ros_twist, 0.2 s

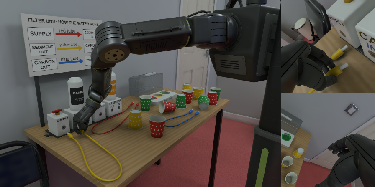R 380 -377 573, 0 0 -100, 100 0 0, 81, tips 13 -10 103, 18 89 104, 3 90 105, -11 90 102, -24 88 86. L 428 534 33, 15 -6 -99, 15 -99 8, 9, tips 12 -29 104, 20 -51 106, 5 -50 105, -8 -34 48, -18 -34 44. Base. Camera -362 755 418, 80 -53 -27, -55 -84 1

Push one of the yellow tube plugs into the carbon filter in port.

right_twist: {linear: {x: 0.000, y: 0.000, z: 0.000}, angular: {x: 0.00, y: 0.00, z: 0.00}}
right_gripper: {position: 0.081}
right_thumb: {thumb_x: 0.000, thumb_y: 0.000, thumb_z: 0.000}
right_index: {index_x: 0.000, index_y: 0.000, index_z: 0.000}
right_middle: {middle_x: 0.000, middle_y: 0.000, middle_z: 0.000}
right_ring: {ring_x: 0.000, ring_y: 0.000, ring_z: 0.000}
right_little: {little_x: 0.000, little_y: 0.000, little_z: 0.000}
left_twist: {linear: {x: 0.002, y: -0.025, z: 0.042}, angular: {x: -0.96, y: -0.31, z: 0.10}}
left_gripper: {position: 0.000}
left_thumb: {thumb_x: 0.005, thumb_y: -0.020, thumb_z: -0.010}
left_index: {index_x: -0.006, index_y: 0.018, index_z: -0.008}
left_middle: {middle_x: 0.003, middle_y: 0.009, middle_z: -0.004}
left_ring: {ring_x: 0.000, ring_y: 0.000, ring_z: 0.000}
left_little: {little_x: 0.000, little_y: 0.000, little_z: 0.000}
cmd_vel: {linear: {x: 0.000, y: 0.000}, angular: {z: 0.00}}
